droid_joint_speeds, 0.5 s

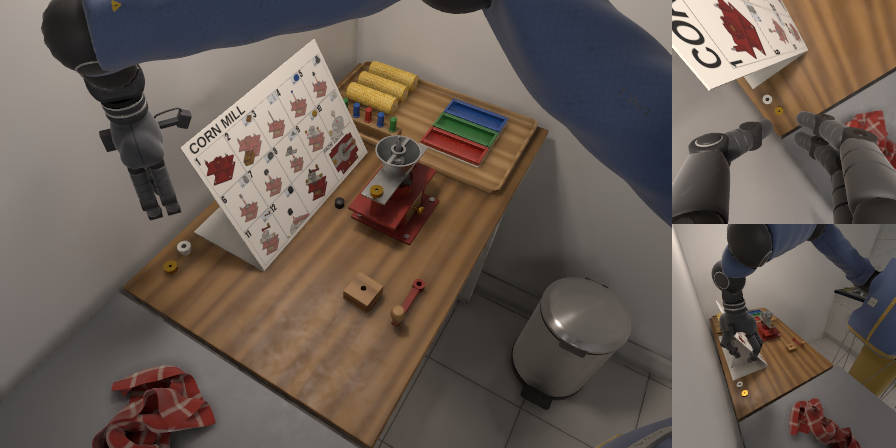R joints 117 -8 -123 63 -70 41 -4, 880 178 221, -2 -1 -100, -96 28 2, 29, tips 0 -26 176, 15 25 177, -15 25 178. Torso joints 613. Base. Camera 221 301 873, 51 -39 -77, -60 -80 0

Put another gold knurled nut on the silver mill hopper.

[-0.26, -0.12, -0.06, -0.21, 0.08, -0.13, 0.05, 0.81, 0.000, 0.000, 0.000, 0.000, 0.000, 0.000, 0.000, 0.000, 0.000, 0.000, 0.000, 0.000, 0.000]
